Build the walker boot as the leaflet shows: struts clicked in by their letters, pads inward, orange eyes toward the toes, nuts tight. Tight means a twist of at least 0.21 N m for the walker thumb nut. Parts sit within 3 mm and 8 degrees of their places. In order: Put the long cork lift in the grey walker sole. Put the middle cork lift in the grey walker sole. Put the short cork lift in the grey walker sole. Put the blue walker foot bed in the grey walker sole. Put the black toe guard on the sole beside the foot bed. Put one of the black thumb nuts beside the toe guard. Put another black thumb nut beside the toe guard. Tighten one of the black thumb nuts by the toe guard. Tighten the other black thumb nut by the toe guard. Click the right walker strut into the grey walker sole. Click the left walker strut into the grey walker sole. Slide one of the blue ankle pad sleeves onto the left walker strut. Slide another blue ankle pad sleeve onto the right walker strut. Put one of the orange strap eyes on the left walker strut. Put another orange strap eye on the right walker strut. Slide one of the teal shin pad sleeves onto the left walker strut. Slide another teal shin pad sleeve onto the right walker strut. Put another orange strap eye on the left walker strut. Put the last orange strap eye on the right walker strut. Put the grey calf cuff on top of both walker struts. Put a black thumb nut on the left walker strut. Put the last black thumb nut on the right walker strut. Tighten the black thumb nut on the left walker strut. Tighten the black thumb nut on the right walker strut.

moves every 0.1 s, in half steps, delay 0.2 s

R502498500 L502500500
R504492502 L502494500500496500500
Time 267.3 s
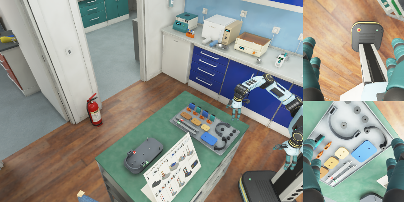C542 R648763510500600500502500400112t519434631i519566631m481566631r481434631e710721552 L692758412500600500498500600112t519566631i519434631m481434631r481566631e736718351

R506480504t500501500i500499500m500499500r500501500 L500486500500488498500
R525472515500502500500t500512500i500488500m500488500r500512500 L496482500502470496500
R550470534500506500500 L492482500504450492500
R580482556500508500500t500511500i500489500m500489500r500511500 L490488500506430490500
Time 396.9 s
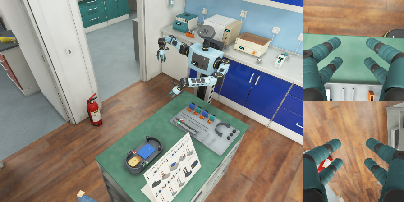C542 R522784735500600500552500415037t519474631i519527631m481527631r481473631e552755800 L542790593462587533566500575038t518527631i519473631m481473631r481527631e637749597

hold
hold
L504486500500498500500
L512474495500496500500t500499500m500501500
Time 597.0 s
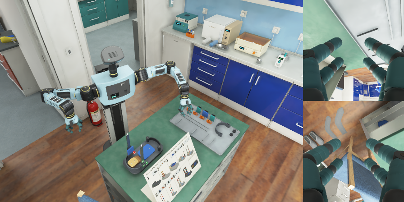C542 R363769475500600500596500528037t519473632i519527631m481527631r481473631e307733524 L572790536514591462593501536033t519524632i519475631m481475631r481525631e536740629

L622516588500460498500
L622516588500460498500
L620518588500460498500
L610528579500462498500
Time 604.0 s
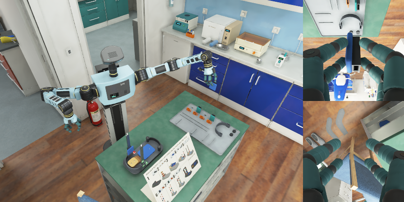C542 R360769476500600500597500525037t519473632i519527631m481527631r481473631e305732527 L613732559528591471571500570016t519516631i519484631m481482631r481517631e542722608

Lm500513496 B501499482
B501500482
Lr500487496 B501500483
Lm500513496 B500499484
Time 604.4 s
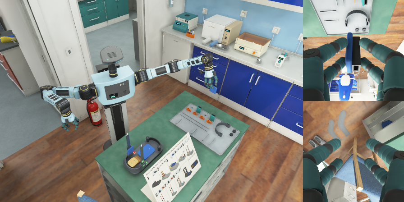C542 R355769479500600500598500520037t519473632i519527631m481527631r481473631e303732532 L612732549527591469575500566016t519516631i519484631m481482631r481517631e543722602

Lm500514495 B501499486
B501500488
B501500490
Lr500486495 B500500492
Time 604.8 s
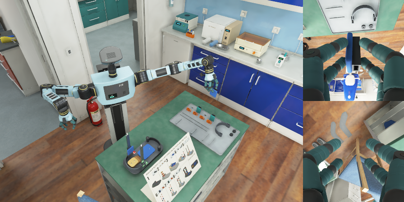C542 R350769481500600500599500516037t519473632i519527631m481527631r481473631e301732537 L610732540525591468578500563016t519516631i519484631m481482632r481517632e544722596

Lm500515495
B500500498
B500500498
Lr500485494 B500500495
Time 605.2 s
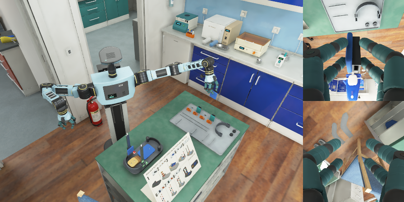C542 R348769483500600500599500513037t519473632i519527631m481527631r481473631e300732539 L609732535525591468579500561016t519516631i519484631m481483632r481518632e544722593

Lm500515494 B500500491
B501499488
Lm500516494 B501499486
Lr500484494 B501500484
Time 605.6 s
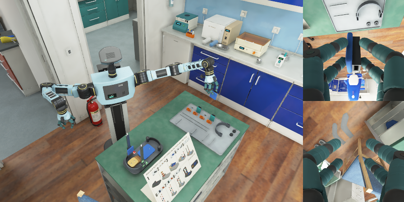C542 R346769484500600500599500512037t519473632i519527631m481527631r481473631e299732542 L608732532524591467580500560016t519516631i519484631m481483632r481517631e544722590

B500500483
B500500483
Lm500516493 B500499484
B501499485
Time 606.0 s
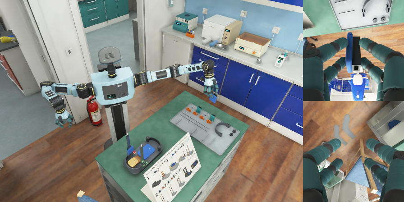C542 R342769487500600500600500507037t519473632i519527631m481527631r481473631e297732547 L606732522523591466583500556016t519516631i519484631m481483632r481517631e545722584

Lm500517493 B501499487
Lr500483493 B501500489
B500500493
B500500496
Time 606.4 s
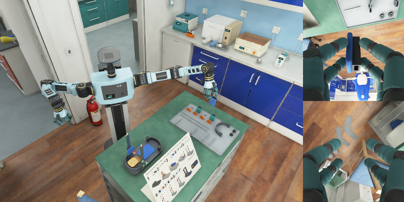C542 R338769489500600500600500503037t519473632i519527631m481527631r481473631e296732550 L603732515521591465585500553016t519516631i519484631m481483631r481517631e544722579

hold
Lr500482493
Lm500518493
hold
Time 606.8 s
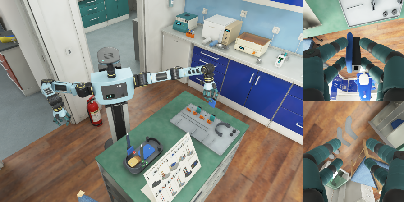C542 R337769490500600500600500502037t519473632i519527631m481527631r481473631e296732552 L602732513521591465586500552016t519516631i519484631m481483631r481517631e544722577

hold
hold
L496486502
L488472497500504500500r500481492
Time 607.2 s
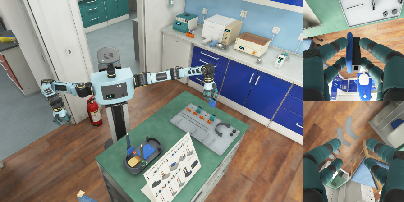C542 R337769490500600500600500502037t519473632i519527631m481527631r481473631e296732552 L602732513521591465586500552016t519516631i519484631m481483631r481517631e544722577

L465460480500510500500m500519492
L436458461500520500500
L406470444500528500500
L389486433500534500500
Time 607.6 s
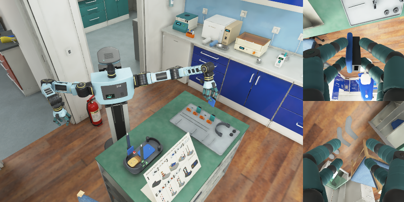C542 R337769490500600500600500502037t519473632i519527631m481527631r481473631e296732552 L600728511520591465587500549016t519516631i519484631m481483631r481517631e544720576

L377498426500538500500
L373504424500540500500r500480492
L373508424500540500500
L371508424500540502500m500520492
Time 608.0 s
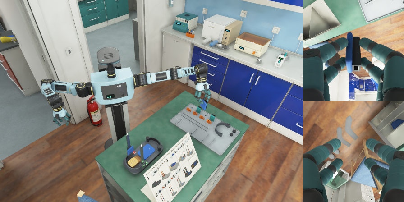C542 R337769490500600500600500502037t519473632i519527631m481527631r481473631e296732552 L582726499514591462595499532016t519516631i519484631m481483631r481517631e544720574

L371508424500540502500r500480491e493488470
L371506422498540502500e490480465
L373508422498540502500e488480457
L373506422498542502500r500479491
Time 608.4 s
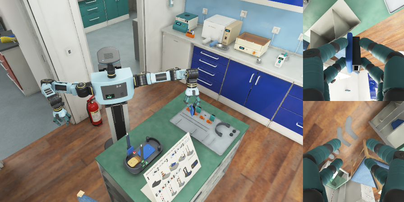C542 R337769490500600500600500502037t519473632i519527631m481527631r481473631e296732552 L562727486505591460599499511016t519516631i519484631m481483631r481517631e544720571

L373508422500542502500
L373508422500540502500m500521491
L373508422500540502500
L373508422498540502500
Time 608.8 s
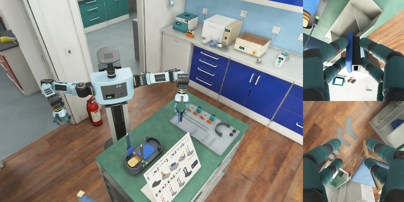C542 R337769490500600500600500502037t519473632i519527631m481527631r481473631e296732552 L541728473496591460599499488016t519516631i519484631m481483631r481517631e541716563

L371506422498540502500
L373506422498540500500
L373508422498540500500
L373508422498540500500m500522491r500478491
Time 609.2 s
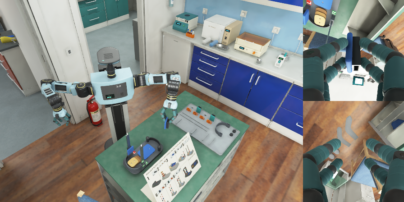C542 R337769490500600500600500502037t519473632i519527631m481527631r481473631e296732552 L518730458486592462593499464016t519516631i519484631m481483631r481517631e534713547

L373508422498540502500
L375510422498538502500
L387524429498536500500m500522490r500478490
L403538439498530500500
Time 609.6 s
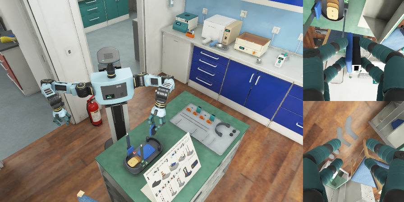C542 R337769490500600500600500502037t519473632i519527631m481527631r481473631e296732552 L498731445478592467583500444016t519516631i519484631m481483631r481517631e522712533

L434546459498520500500
L463542478498512500500m500523490
L486528493r500477490
hold
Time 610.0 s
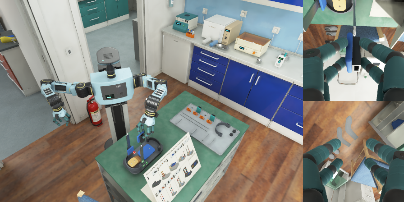C542 R337769490500600500600500502037t519473632i519527631m481527631r481473631e296732552 L484737436474592470574499433016t519516631i519484631m481483631r481517631e513714524

L502504504498500502500
hold
hold
hold
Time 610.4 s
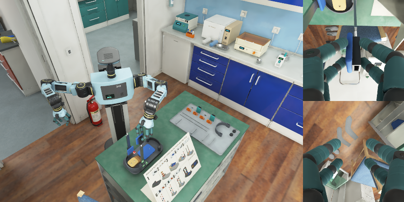C542 R337769490500600500600500502037t519473632i519527631m481527631r481473631e296732552 L484739436473591470574499432016t519516631i519484631m481483631r481517631e513715524

L502504502m500524489
L502510502e500498500
L502514502500498500500r500476489
L502516504
L502520504
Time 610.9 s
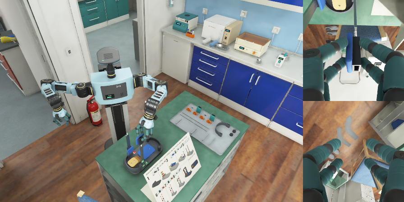C542 R337769490500600500600500502037t519473632i519527631m481527631r481473631e296732552 L484740436473591469574499432016t519516631i519484631m481483631r481517631e514715524

L502524504
L502528504
L502528502m500525489
L502528502
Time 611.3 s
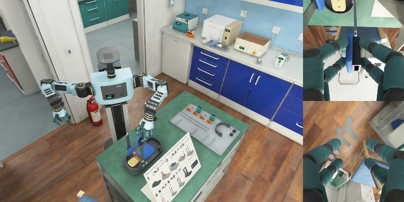C542 R337769490500600500600500502037t519473632i519527631m481527631r481473631e296732552 L484744436473591469574499433016t519516631i519484631m481483631r481517631e516716525

L502528504
L502524504r500475489
L502520504
L502512502
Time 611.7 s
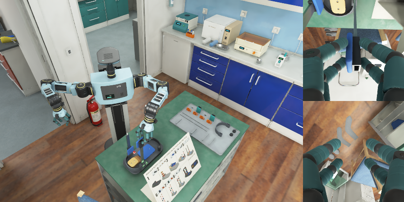C542 R337769490500600500600500502037t519473632i519527631m481527631r481473631e296732552 L484748436473591469574499433016t519516631i519484631m481483631r481517631e517718525

Lm500525488
Lr500475488
Lm500526488
hold
